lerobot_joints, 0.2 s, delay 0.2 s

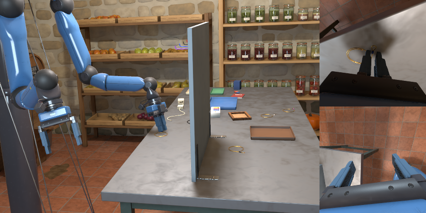R joints 42 1 115 3 -95 -146, 403 -491 983, 29 -20 -94, -93 -28 -23, 94. L joints 2 11 77 10 -71 -34, 562 193 837, 28 -16 -95, 50 86 0, 14. Torso joints 785. Base. Camera 1017 -1584 1394, -24 94 -24, 97 24 -5
{"right_j1.pos": 41.8, "right_j2.pos": 1.2, "right_j3.pos": 114.5, "right_j4.pos": 2.6, "right_j5.pos": -95.5, "right_j6.pos": -146.0, "right_grip.pos": 100, "left_j1.pos": 1.8, "left_j2.pos": 10.7, "left_j3.pos": 76.8, "left_j4.pos": 10.3, "left_j5.pos": -71.4, "left_j6.pos": -34.0, "left_grip.pos": 15, "t1.pos": 785.3, "forward.pos": 0.0, "left.pos": 0.0, "turn_left.pos": 0.0}

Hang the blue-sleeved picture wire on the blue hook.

{"right_j1.pos": 41.7, "right_j2.pos": 1.3, "right_j3.pos": 114.4, "right_j4.pos": 2.4, "right_j5.pos": -95.5, "right_j6.pos": -145.9, "right_grip.pos": 100, "left_j1.pos": 1.8, "left_j2.pos": 11.0, "left_j3.pos": 75.4, "left_j4.pos": 10.4, "left_j5.pos": -70.4, "left_j6.pos": -34.2, "left_grip.pos": 15, "t1.pos": 785.2, "forward.pos": -0.2, "left.pos": -0.1, "turn_left.pos": 0.0}
